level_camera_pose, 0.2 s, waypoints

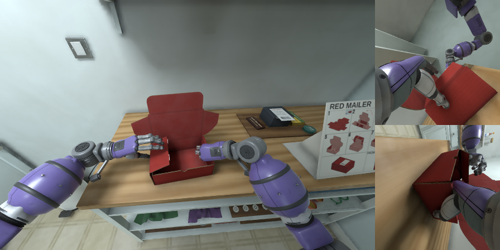R 82 459 350, -6 74 67, -99 4 -13, 5, tips 13 38 123, 21 57 125, 4 59 123, -13 58 122. L -129 388 302, 76 57 31, -62 78 9, 84, tips 15 2 126, 21 -94 127, 4 -99 126, -12 -95 122. Base. Head -4 40. Camera 488, 0 64 77, 100 0 0
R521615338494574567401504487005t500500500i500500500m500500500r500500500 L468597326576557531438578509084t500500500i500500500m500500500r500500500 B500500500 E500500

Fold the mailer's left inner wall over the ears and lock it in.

R520615337493574567401504486001t504515494i499494498m500499500r500497499 L467598326576556533438577513080t500497500m500501500
